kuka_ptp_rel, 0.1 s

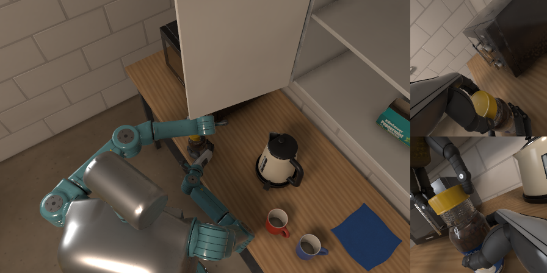R joints 24 19 -56 100 -42 -62 153, 540 -67 948, 76 55 -35, 58 -81 0, 64, tips 15 7 125, 20 85 125, 4 87 125. L joints 96 -20 -97 48 -118 99 -69, 538 -71 1060, -1 0 -100, -71 -71 0, 59, tips 15 -9 124, 21 -82 125, 4 -83 125. Torso joints 375. Camera -227 -322 2346, 50 14 -86, 22 -97 -3

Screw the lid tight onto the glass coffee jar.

R: GRIP(48.6)
L: PTP_REL {A1 -0.10, A2 0.05, A3 -0.07, A4 0.05, A5 -0.03, A6 -0.08, A7 0.06}
L: GRIP(44.4)
